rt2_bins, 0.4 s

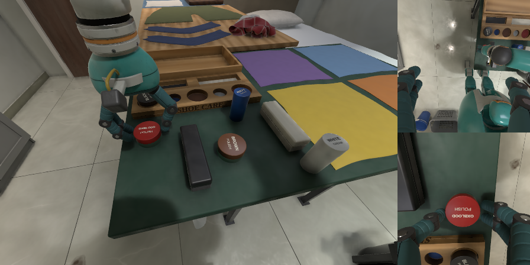R 407 43 826, 0 1 -100, -1 100 1, 53, tips 0 -36 146, 12 34 147, -12 35 147. L 399 182 1254, 0 0 -100, 0 -100 0, 126, tips 0 75 145, 12 -74 147, -12 -74 147. Base. Head -12 48. Camera 185 -16 1042, 65 -14 -74, -21 -98 0

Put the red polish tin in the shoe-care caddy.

0 128 128 128 128 128 128 166 128 128 128 128 127 128 128 124 128 128 128 128 128 128 128 0 128 128 128 128 128 128 128 128 128 128 128 128 128 128
